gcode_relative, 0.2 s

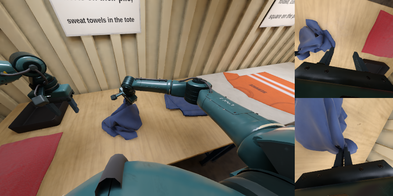R 604 -16 947, 40 11 -91, 76 51 39, 4. L 468 241 1079, 0 1 -100, 1 100 1, 59. Base. Head -15 42. Camera 110 -22 1406, 72 -19 -67, -26 -97 0

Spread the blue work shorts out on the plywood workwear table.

T1 G91 G1 X-2.0 Y0.5 Z27.9 A0.3 B-1.5 C-0.8 S0.0
